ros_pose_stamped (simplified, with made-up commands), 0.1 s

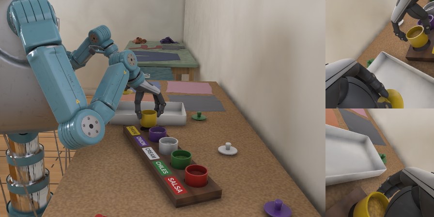R 406 -164 82, 0 0 -100, 99 11 0, 51, tips 15 13 124, 21 79 125, 4 79 125. L 397 51 133, 0 -1 -100, -80 59 -1, 9, tips 15 -33 124, 21 -56 125, 4 -59 125. Base. Camera -26 -1120 458, 43 84 -32, 89 -45 3
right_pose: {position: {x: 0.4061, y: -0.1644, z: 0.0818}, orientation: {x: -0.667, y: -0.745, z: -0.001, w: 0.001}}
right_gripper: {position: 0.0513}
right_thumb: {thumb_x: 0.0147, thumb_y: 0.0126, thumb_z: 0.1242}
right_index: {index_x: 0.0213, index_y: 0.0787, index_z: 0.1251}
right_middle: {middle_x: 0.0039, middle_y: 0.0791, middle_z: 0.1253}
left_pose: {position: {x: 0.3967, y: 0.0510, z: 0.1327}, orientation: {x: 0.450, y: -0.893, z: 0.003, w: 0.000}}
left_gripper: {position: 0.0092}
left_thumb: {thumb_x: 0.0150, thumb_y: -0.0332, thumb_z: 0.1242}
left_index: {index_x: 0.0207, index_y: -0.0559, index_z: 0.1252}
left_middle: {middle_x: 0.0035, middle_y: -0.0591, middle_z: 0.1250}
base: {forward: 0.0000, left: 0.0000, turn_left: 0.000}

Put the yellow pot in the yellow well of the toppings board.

right_pose: {position: {x: 0.4068, y: -0.1656, z: 0.0748}, orientation: {x: -0.667, y: -0.745, z: -0.001, w: 0.001}}
right_gripper: {position: 0.0365}
right_thumb: {thumb_x: 0.0152, thumb_y: 0.0265, thumb_z: 0.1224}
right_index: {index_x: 0.0204, index_y: 0.0696, index_z: 0.1241}
right_middle: {middle_x: 0.0042, middle_y: 0.0741, middle_z: 0.1243}
left_pose: {position: {x: 0.3967, y: 0.0510, z: 0.1329}, orientation: {x: 0.450, y: -0.893, z: 0.003, w: 0.000}}
left_gripper: {position: 0.0000}
left_thumb: {thumb_x: 0.0155, thumb_y: -0.0408, thumb_z: 0.1223}
left_index: {index_x: 0.0212, index_y: -0.0527, index_z: 0.1240}
left_middle: {middle_x: 0.0039, middle_y: -0.0553, middle_z: 0.1234}
base: {forward: -0.0001, left: 0.0000, turn_left: 0.000}
